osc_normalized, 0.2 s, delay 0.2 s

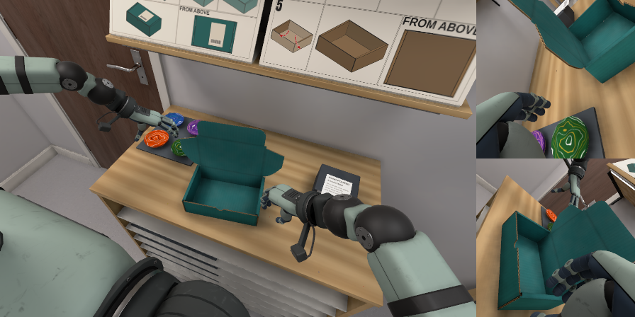R 369 -235 142, 8 16 -98, 49 85 18, 30, tips 12 18 104, 18 61 105, 4 61 105, -10 61 102. L 495 182 118, 3 -5 -100, -51 86 -6, 81, tips 13 24 95, 17 -99 99, 3 -100 99, -11 -100 96. Base. Camera 80 -249 645, 62 23 -75, 37 -93 2

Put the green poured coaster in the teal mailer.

[0.003, -0.002, -0.002, 0.000, 0.000, 0.000, 0.25, 0.000, 0.000, 0.000, 0.000, 0.000, 0.000, 0.000, 0.000, 0.000, 0.000, 0.000, 0.000, 0.174, -0.092, -0.038, 0.034, 0.018, 0.001, -1.00, 0.000, -0.004, 0.007, 0.000, 0.000, 0.000, 0.000, 0.007, 0.002, 0.000, 0.000, 0.000, 0.000, 0.000, 0.000]
